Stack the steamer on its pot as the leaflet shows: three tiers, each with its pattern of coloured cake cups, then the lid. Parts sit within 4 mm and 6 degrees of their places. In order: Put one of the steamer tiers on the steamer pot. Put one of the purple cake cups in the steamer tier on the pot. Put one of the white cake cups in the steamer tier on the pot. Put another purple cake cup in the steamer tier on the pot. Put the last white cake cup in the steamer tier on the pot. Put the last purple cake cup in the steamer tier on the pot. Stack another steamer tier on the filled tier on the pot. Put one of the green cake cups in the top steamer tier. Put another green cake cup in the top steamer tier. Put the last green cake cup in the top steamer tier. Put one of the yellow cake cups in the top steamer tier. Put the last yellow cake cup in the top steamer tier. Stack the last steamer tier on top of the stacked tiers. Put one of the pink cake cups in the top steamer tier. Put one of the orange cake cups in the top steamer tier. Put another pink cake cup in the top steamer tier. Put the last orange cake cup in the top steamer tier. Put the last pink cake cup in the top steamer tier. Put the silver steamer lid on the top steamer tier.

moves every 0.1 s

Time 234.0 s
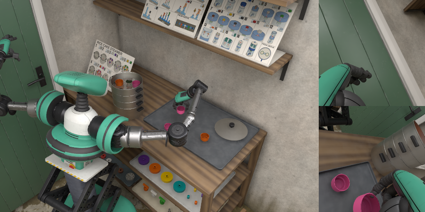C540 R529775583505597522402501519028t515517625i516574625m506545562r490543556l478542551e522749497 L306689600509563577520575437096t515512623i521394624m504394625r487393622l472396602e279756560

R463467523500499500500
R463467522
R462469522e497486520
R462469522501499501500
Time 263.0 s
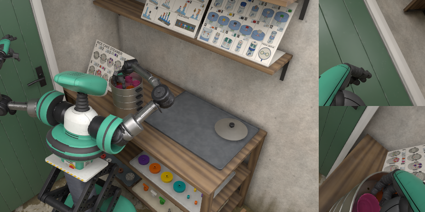C540 R437758612500600500427500568038t515511624i514582626m506544573r490539564l478540558e504715528 L306689600509563577520575437096t515512623i521394624m504394625r487393622l472396602e280756561

R510468501500503500500e497491494
R522466501499508501500t500501500r500501501e500493489
R538473501498513501500r500501501e505496483
R550482502498516501500l501499500e509500480
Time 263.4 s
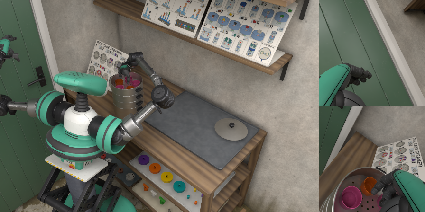C540 R449746613498600498437500577037t515511624i514582626m506544574r490540565l478540559e504713524 L306689600509563577520575437096t515512623i521394624m504394625r487393622l472396602e280756561

R555487501499518502500r500500501e510502478
R556491500499518502500e510504479
R556494499499518501500e509505481
R556495498499518501500e508504482
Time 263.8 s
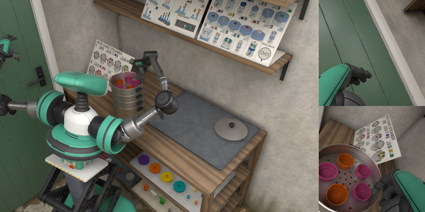C540 R472742613495600498459499591037t515511624i514582626m506544574r490540566l479539559e508714515 L306689600509563577520575437096t515512623i521394624m504394625r487393622l472396602e280756561

R556498497499517501500e508506484
R556499496499517501500e507506485
R556502495499518502500
R556504494499518502500
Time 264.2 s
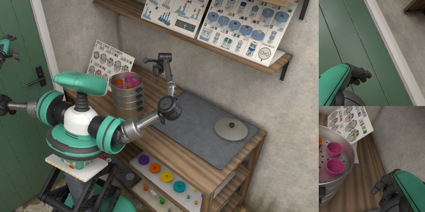C540 R496742611491600499484499599037t515511624i514582626m506544574r490540566l479539559e512717508 L306689600509563577520575437096t515512623i521394624m504394625r487393622l472396602e280756561

R555507493499518501500
R554509492499518501500
R554511491500518501500
R554513489500518501500
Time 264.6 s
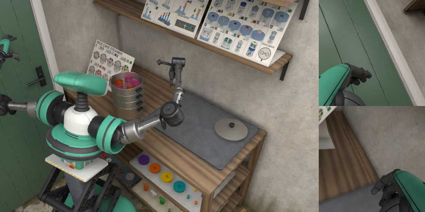C540 R519746607488599501510500600037t515511624i515582626m506544574r490540566l479539559e515722503 L306689600509563577520575437096t515512623i521394624m504394625r487393622l472396602e280756561

R553515488500518502500
R552517488500518502500
R550519487501517501500
R549521486501517501500
